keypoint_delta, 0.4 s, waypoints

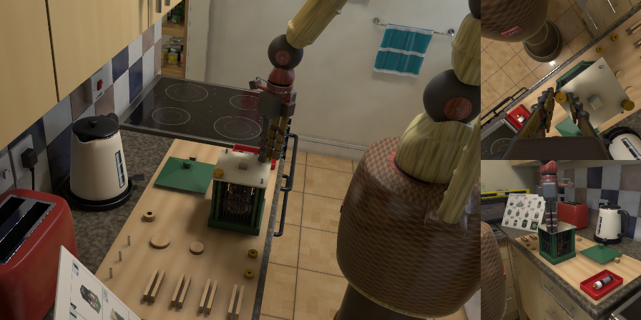R 141 628 1030, -1 100 0, -70 -1 -72, 30. Camera 1738, 6 54 84, 99 -11 0

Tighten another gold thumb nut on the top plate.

R500499501481501491522501506
